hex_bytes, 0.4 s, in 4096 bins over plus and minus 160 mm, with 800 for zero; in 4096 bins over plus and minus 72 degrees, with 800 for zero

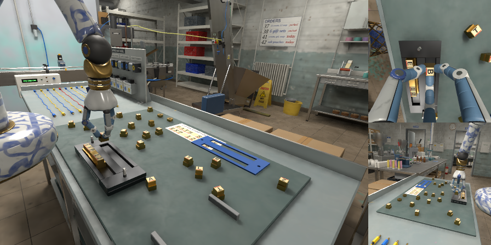R -246 265 575, -6 100 7, 98 5 21, 14, tips 0 -16 146, 15 9 146, -10 6 145. Base. Camera 346, 2 35 94, 100 -4 0

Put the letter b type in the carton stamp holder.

80A801827804823807FFF800800800800800800800800800800800800
